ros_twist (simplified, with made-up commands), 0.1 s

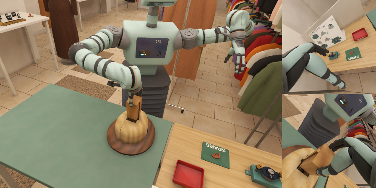R 450 -139 224, 0 0 -100, -86 52 0, 58, tips 13 4 104, 18 75 105, 3 75 105. L 422 298 379, 0 0 -100, -100 0 0, 81, tips 13 10 103, 18 -89 104, 3 -90 105. Base. Camera 1056 -240 721, -78 16 -60, 15 99 8

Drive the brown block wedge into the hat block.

right_twist: {linear: {x: 0.000, y: -0.002, z: -0.030}, angular: {x: -0.07, y: 0.08, z: 0.00}}
right_gripper: {position: 0.044}
right_thumb: {thumb_x: 0.000, thumb_y: 0.000, thumb_z: 0.000}
right_index: {index_x: 0.000, index_y: 0.000, index_z: 0.000}
right_middle: {middle_x: 0.000, middle_y: 0.000, middle_z: 0.000}
left_twist: {linear: {x: 0.000, y: 0.000, z: 0.000}, angular: {x: 0.00, y: 0.00, z: 0.00}}
left_gripper: {position: 0.081}
left_thumb: {thumb_x: 0.000, thumb_y: 0.000, thumb_z: 0.000}
left_index: {index_x: 0.000, index_y: 0.000, index_z: 0.000}
left_middle: {middle_x: 0.000, middle_y: 0.000, middle_z: 0.000}
cmd_vel: {linear: {x: 0.000, y: 0.000}, angular: {z: 0.00}}
